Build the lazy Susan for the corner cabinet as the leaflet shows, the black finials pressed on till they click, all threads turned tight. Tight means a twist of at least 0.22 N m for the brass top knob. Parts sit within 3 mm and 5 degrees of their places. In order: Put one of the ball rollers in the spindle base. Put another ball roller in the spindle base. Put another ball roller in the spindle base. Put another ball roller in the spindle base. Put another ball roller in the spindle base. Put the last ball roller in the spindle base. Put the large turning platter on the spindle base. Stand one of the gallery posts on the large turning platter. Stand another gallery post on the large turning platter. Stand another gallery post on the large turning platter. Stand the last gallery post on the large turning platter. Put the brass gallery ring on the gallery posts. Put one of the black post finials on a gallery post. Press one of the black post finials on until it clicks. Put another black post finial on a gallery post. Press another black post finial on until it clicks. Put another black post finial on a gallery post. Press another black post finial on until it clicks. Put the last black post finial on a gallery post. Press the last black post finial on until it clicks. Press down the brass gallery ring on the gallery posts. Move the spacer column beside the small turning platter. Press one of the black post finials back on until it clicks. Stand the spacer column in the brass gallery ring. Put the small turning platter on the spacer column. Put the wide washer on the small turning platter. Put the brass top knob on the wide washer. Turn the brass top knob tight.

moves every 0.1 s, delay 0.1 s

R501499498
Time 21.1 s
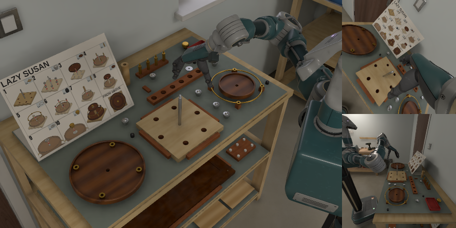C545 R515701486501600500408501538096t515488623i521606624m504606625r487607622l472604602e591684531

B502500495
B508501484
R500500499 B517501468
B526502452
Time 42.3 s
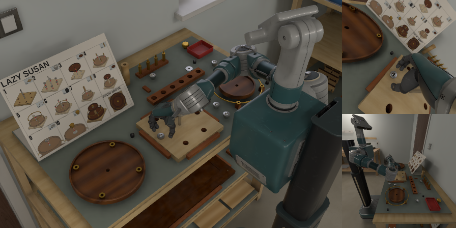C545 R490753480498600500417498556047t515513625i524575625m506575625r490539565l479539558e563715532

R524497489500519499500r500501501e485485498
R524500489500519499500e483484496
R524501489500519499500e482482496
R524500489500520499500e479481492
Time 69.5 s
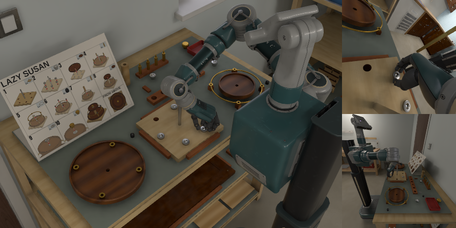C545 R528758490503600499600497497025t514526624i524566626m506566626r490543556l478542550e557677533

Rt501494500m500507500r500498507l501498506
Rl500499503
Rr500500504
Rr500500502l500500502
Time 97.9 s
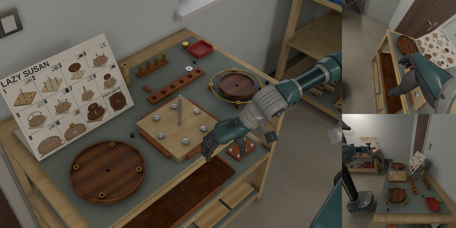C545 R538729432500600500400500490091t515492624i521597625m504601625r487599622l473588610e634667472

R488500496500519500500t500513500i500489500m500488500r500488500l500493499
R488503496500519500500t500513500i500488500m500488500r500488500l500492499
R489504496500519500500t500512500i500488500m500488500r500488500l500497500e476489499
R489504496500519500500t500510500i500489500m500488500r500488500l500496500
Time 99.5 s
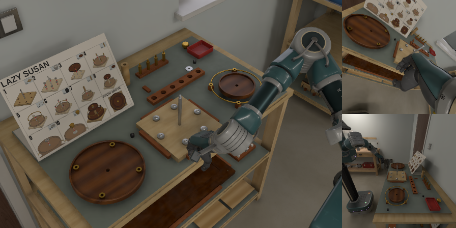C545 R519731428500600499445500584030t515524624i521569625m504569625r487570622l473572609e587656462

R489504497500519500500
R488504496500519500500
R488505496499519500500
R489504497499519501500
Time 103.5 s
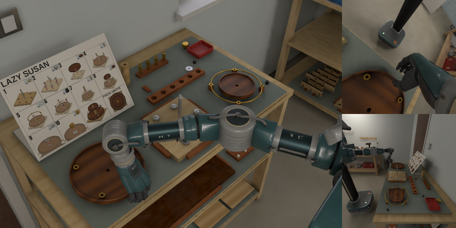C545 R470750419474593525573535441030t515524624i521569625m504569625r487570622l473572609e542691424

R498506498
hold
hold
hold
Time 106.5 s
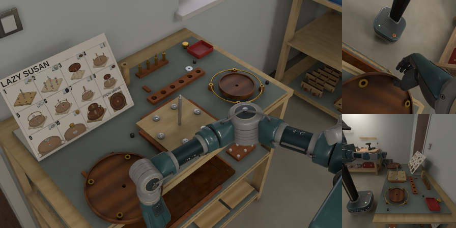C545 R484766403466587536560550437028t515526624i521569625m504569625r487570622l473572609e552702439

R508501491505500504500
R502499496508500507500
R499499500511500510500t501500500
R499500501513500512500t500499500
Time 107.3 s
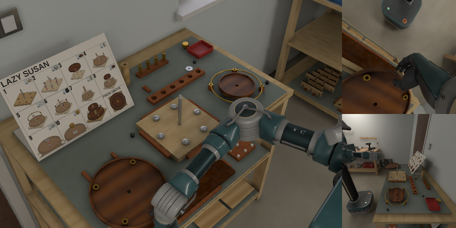C545 R487766400447563557544578455029t515525624i521569625m504569625r487570622l473572609e551698440

R500504501514500512500e498514494
R500504501514499512500e499519494
R500504501514499513500e499520493
R500503502514500513500e500521493
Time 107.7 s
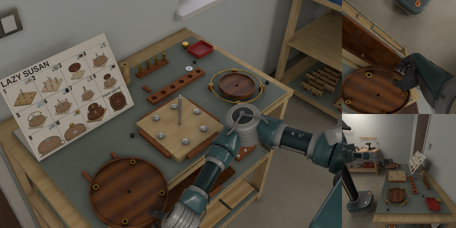C545 R486767401437540567528592472029t515525624i521569625m504569625r487570622l473572609e550703437

R500504502514500513500e501521493
R500504502514500512500e502522493
R500503502513500512500e502522492
R500503502510500509500e503519494
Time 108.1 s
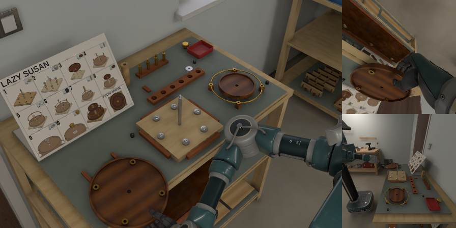C545 R486767402432513572510599491029t515525624i521569625m504569625r487570622l473572609e551712434

R500502501507500507500
R501501501504500504500
R501500500
hold
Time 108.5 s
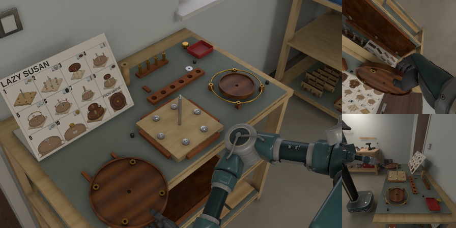C545 R485768403431498572499600502029t515525624i521569625m504569625r487570622l473572609e551717432

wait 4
R500500499
hold
R500500499
hold
hold
R495498506e505507503
R490497513501500500500e509512506
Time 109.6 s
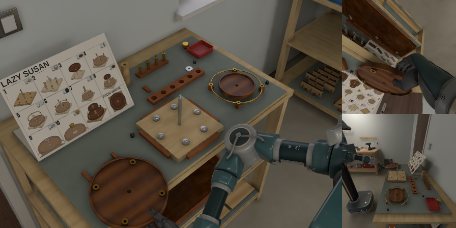C545 R485768403431498572499600502029t515525624i521569625m504569625r487570622l473572609e551717432

R488497516e510512507
R489497513e507508505
R494498507e504504503
hold
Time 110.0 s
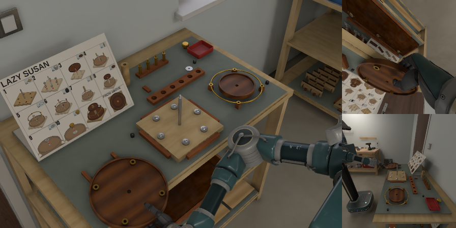C545 R480767409431498572499600502029t515525624i521569625m504569625r487570622l473572609e554721434

hold
hold
hold
Rt500505500i500495500m500495500r500495500l500495500
hold
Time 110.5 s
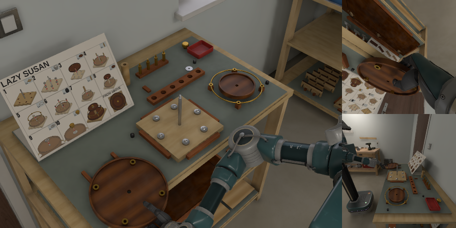C545 R480767409431497572499600502029t515525624i521569625m504569625r487570622l473572609e555721435

Ri500495500m500495500r500495500l500495500
Rt500504500i500495500m500495500r500495500l500495500
Rt500503500i500495500m500495500r500495500l500495500
Rt500503500i500494500m500495500r500494500l500495500
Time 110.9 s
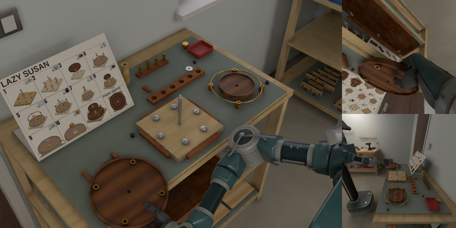C545 R480767409431497572499600502017t515530624i521562626m504562625r487563622l472565609e555721435

Rt500504500i500494500m500498500r500494500l500494500
Rt500504500i500500499m500501500r500494500l500494500
R500499500t500504500i500501499r500497500l500494500
Rt500502500r500500499l500494500
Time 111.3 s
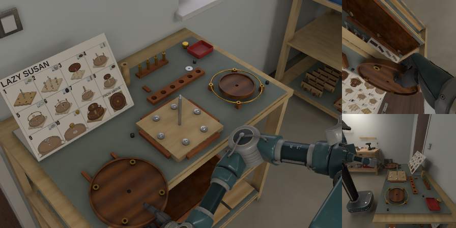C545 R480767409431497572499600502010t515534624i521558626m504559625r487557622l472559609e555721435

Rt500507498i500494499m500497499r500497499l501498499
Rt501515495i499489498m500494498l501497499
Rt502521491i499487496m500493497r501497499
Rt502520492r501496498l501498499
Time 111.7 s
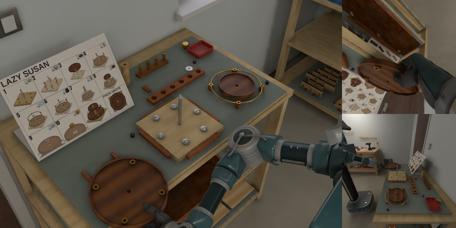C545 R480767409431497572499600503006t515535624i521556625m504557624r487556622l472556610e555721435

Rt502521492i499489496m500496499l501497499
Rr500497499
R501495499500500501500l501498500
R500488499502500502500
R501481500503500503500e497489503
R502476501503500504500e496483505
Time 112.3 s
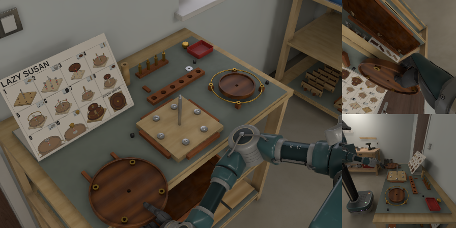C545 R480765409431497572498600503005t515536624i520555625m504556624r487556622l472556610e555720435

R505470506503500503500e495469510
R510464513502500502500t502519493i500486495r501497499l500499499e496453516
R514459518e500444519
R516456521e509450523
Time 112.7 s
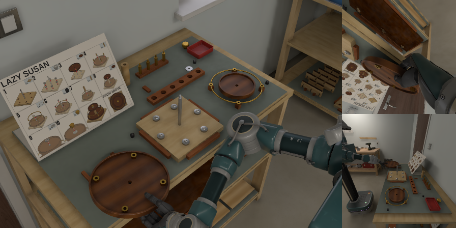C545 R482753412431491572495600507005t515537624i520557626m504557625r487556622l473554609e553708439

R517455522e516463524
R517455522e520470525
R517455523e523471523
R517456524e524465520
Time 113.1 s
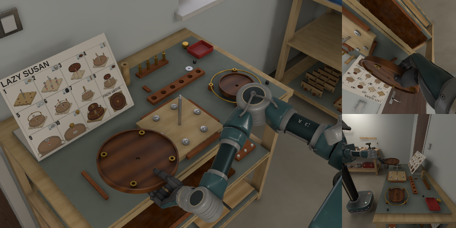C545 R489735422431492572495600507005t516537624i521557626m504557625r488556622l473554609e558690449

R518461527e528460519
R520467531e535468522
R522475537t500518493i499485494m501495498e542481525
R523484542e546490525
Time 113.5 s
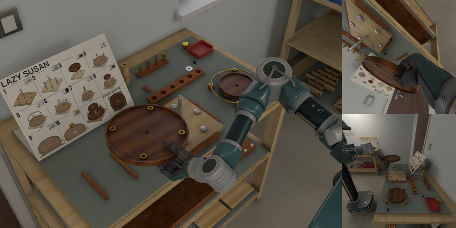C545 R496719434431492572495600507005t516537624i521557626m504557625r488556622l473554609e571675459

R523492544e548495523
R522497544502500502500e549501521
R522500544e550504518
R523500544e552506515
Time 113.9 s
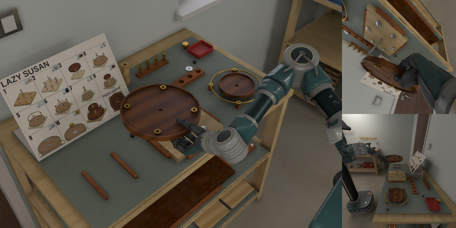C545 R506715453431491572494600507005t516537624i522557626m504557625r488556622l473554609e591673469

R523500544e551505511
R523501544e551507508
R520502540e545509505
R517505532e534513502
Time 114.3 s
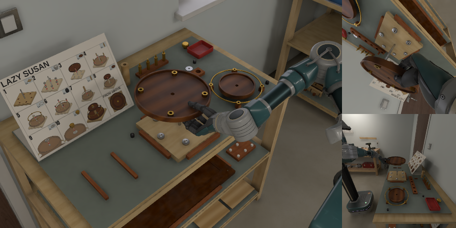C545 R514716470431491572494600507005t516537624i522557626m504557625r488556622l473554609e612675474

R511508520e521513501
R505512508
R501510501r500497499l501500500
hold
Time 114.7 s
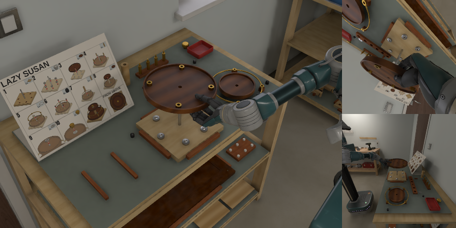C545 R520719482431491572494600507005t516537624i522557626m504557625r488556622l473554609e622679475

hold
hold
R500499498
hold
hold
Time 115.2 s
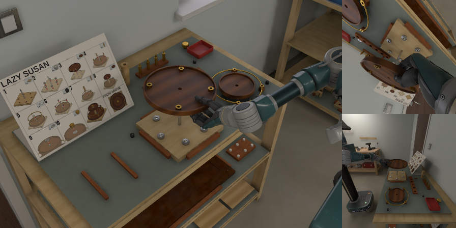C545 R520721482431491572494600507005t516537624i522557626m504557625r487556622l473554609e622680476

R500498499
Rt500517493i498484493
hold
hold
R500498498i498485494l499501500
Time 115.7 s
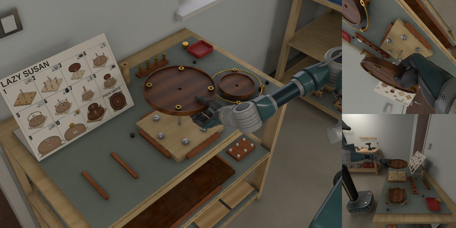C545 R519721482431491572494600507005t516536624i522556625m504556625r488556622l473554609e622680475

R500497497
hold
hold
R500499499
R500500499502500501500
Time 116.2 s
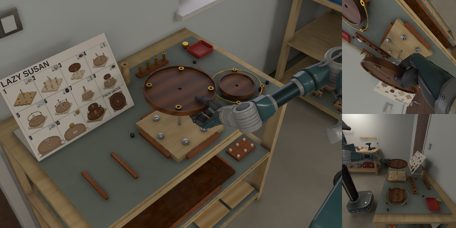C545 R519721482431491572494600507005t516536624i522556626m504556625r488556622l473555609e622680475

R501503499503499500500
R502507498503499499500
R503509498503499499500
R502510498503499500500
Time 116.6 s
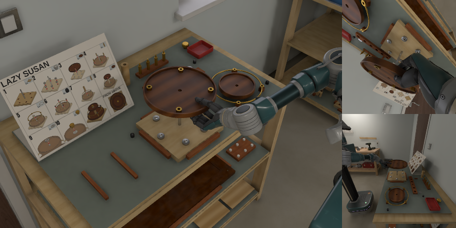C545 R520723482431490571495599509005t516536624i522556626m504556625r488555622l473555609e622681476

R501509499
R500508499
R500505499501500500500
R499503499
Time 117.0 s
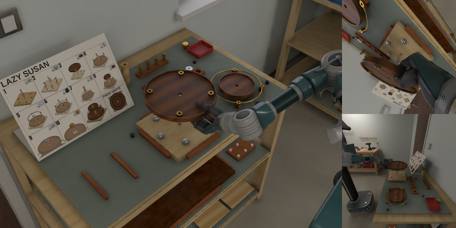C545 R520727482430489570495599511005t516536624i522556626m504556625r488555622l473555609e622683476

R499501498
R500501497t499517494i498484493
R501501498
R501501498
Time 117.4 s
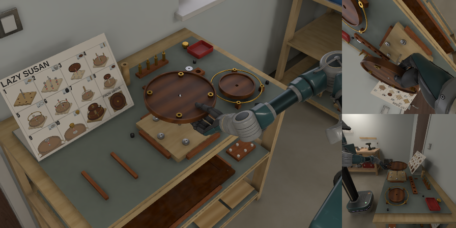C545 R520728482430489570496599511005t515536624i521556626m504556625r487555622l473555609e621684476

R501501499
R500501499
R500502499e500499500
hold
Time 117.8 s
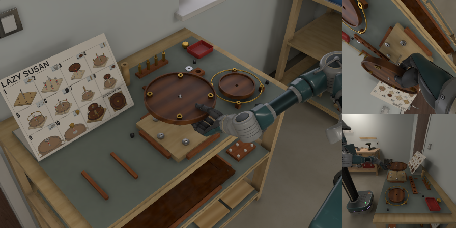C545 R520729482430489570496599511005t514536624i520556625m504556625r487555622l473555609e621684476

hold
hold
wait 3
R500502498497500499500t500509498i500492497m500498499r500499500
R501504498494501497500t501500500i500499500m500499500r500499500
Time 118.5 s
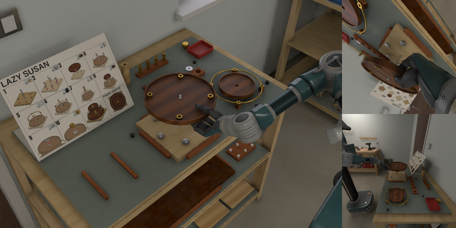C545 R520730482430489570496599511005t514536624i520556625m504556625r487555622l473555609e621684476

R502505498493501496500t500499500i500501500m500501500r500501500l500501500
R502504498493501496500t500498500i500501500m500501500r500502500l500502500
R503506498493501496500t499498499i500501499m500502499r500503500l500503500
R503507497493501496500t500498499i500502499m500502499r500503499l500504500
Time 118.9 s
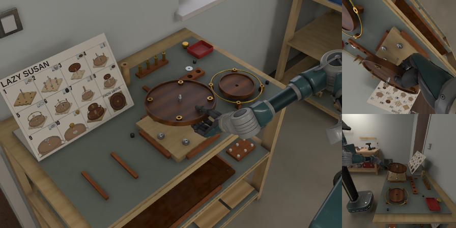C545 R521733482430501572502600501010t515534624i520559626m504558625r487557622l473556609e621683476

R503507498493500495500t500492500i500509499m500508500r500508499l500509500
R502507498493500495500t500492500i501508499m500508500r501508499l500509501
R502508497493500495500t500494501i501506500r500508500l500509500
R501507497494500494500t500499500l500505500
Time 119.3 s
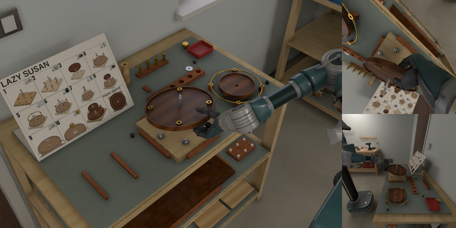C545 R522737482431513572510599490025t515527624i520567625m504567625r487566622l473565609e621682476

R501508497494500494500i501499500m500499500r500501500l500503500e497494500
R501508497493500494500r500499500
R502508497493500494500
R502509497494500494500i500499500
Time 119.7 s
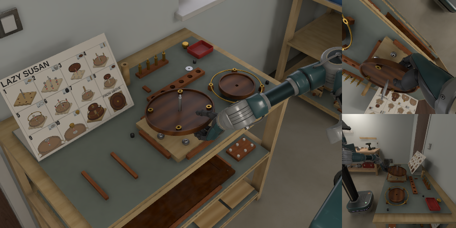C545 R523740481433526570518597481027t515526624i521568625m504568625r487569622l473570609e620680476

R502508496494500495500
R502508496494500495500
R502507496495500495500
R503507496496500496500
